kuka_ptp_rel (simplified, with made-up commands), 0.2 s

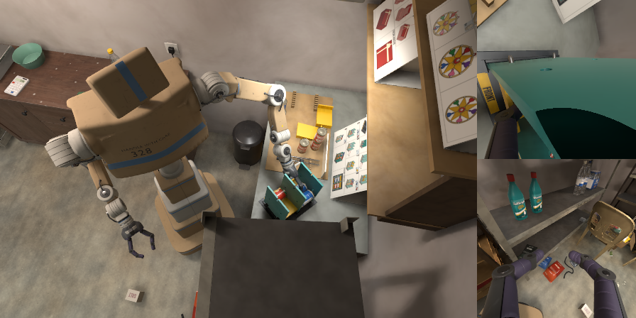R joints -35 0 2 112 -9 -19 85, 333 -250 990, 85 11 -52, 17 -98 6, 40, tips 0 -29 146, 0 28 147. L joints 10 63 -61 79 7 -15 -99, 394 518 926, 68 7 -73, 73 9 68, 44, tips 0 29 146, 0 -32 146. Torso joints 741. Base. Camera 699 33 2306, -39 20 -90, 48 88 -1

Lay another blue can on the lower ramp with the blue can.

R: GRIP(39.8)
L: PTP_REL {A1 0.19, A2 -0.61, A3 -0.02, A4 -0.94, A5 0.42, A6 0.43, A7 -0.36}
L: GRIP(29.6)
